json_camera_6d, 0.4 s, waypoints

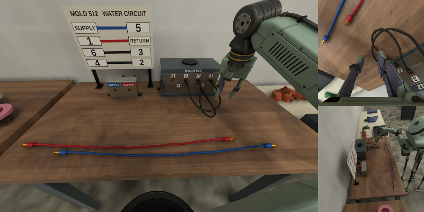R 274 -57 465, 16 63 76, -74 -43 51, 36. Base. Head -2 40. Camera 417, 0 -76 -64
{"arm": {"position": [0.274, -0.057, 0.465], "rotation": [-0.653, 0.646, -0.394, -0.739, -0.434, 0.515], "gripper": 0.036}, "base": [0.000, 0.000, 0.000], "head": [-0.036, 0.700]}

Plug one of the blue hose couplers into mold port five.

{"arm": {"position": [0.340, 0.006, 0.425], "rotation": [-0.899, 0.419, -0.123, -0.376, -0.599, 0.707], "gripper": 0.036}, "base": [0.000, 0.000, 0.000], "head": [-0.036, 0.699]}
